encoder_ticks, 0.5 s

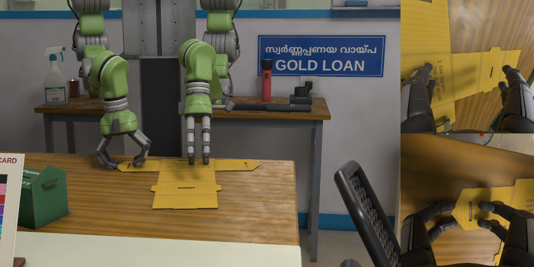R joints -15 -15 69 53 139 132 59, 480 -59 2, 0 12 -99, 0 99 12, 37, tips 18 -27 131, 18 26 130, -18 26 130, -18 -27 131. L joints -11 -3 31 97 40 -126 -126, 546 125 46, 41 0 -91, 91 -1 41, 126, tips 18 74 147, 18 -74 147, -18 -73 147, -18 74 147. Torso joints 626. Base. Camera 1882 120 442, -97 1 -25, 1 100 -1
1877,1873,2832,2652,3626,3552,2716,37,18,-27,131,18,26,130,-18,26,130,-18,-27,131,1921,2011,2396,3157,2503,612,610,126,18,74,147,18,-74,147,-18,-73,147,-18,74,147,626,0,0,2048

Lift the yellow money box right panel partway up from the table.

1871,1881,2895,2651,3619,3640,2688,31,18,-27,131,18,18,127,-18,18,127,-18,-19,127,1920,2007,2381,3164,2482,643,594,126,18,74,147,18,-74,147,-18,-74,147,-18,74,147,625,0,0,2048
